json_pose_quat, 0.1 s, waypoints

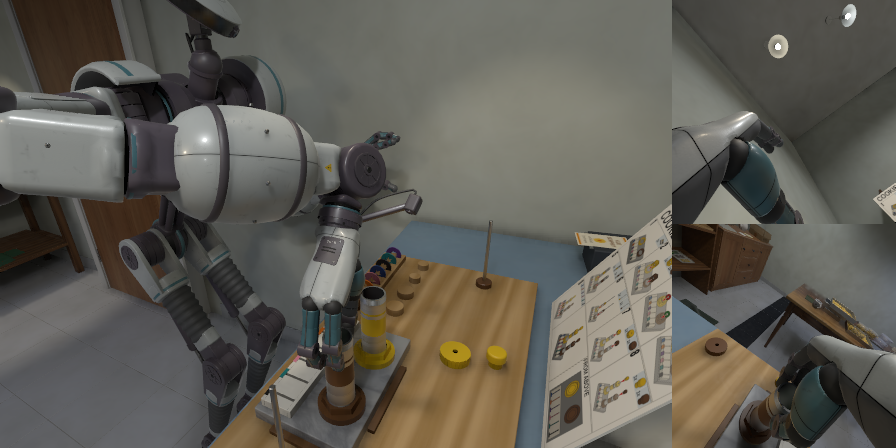R 646 -318 161, 1 -1 -100, 7 -100 1, 39, tips 21 27 153, 34 87 154, 9 87 154. L 477 313 249, 100 -1 -2, -2 9 -100, 119, tips 21 14 152, 30 -130 154, 6 -130 154. Base. Camera 876 -690 543, -47 79 -40, 87 49 -5
{"right": {"position": [0.646, -0.318, 0.161], "rotation": [0.003, 0.999, 0.036, 0.002], "gripper": 0.039, "thumb": [0.021, 0.027, 0.153], "index": [0.034, 0.087, 0.154], "middle": [0.009, 0.087, 0.154]}, "left": {"position": [0.477, 0.313, 0.249], "rotation": [0.515, -0.480, 0.527, -0.476], "gripper": 0.119, "thumb": [0.021, 0.014, 0.152], "index": [0.030, -0.130, 0.154], "middle": [0.006, -0.130, 0.154]}, "base": [0.000, 0.000, 0.000]}

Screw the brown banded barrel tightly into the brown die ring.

{"right": {"position": [0.647, -0.317, 0.161], "rotation": [0.001, 0.946, 0.325, 0.001], "gripper": 0.047, "thumb": [0.021, 0.023, 0.153], "index": [0.034, 0.091, 0.154], "middle": [0.009, 0.092, 0.154]}, "left": {"position": [0.478, 0.314, 0.248], "rotation": [0.512, -0.483, 0.528, -0.476], "thumb": [0.021, 0.013, 0.152]}}
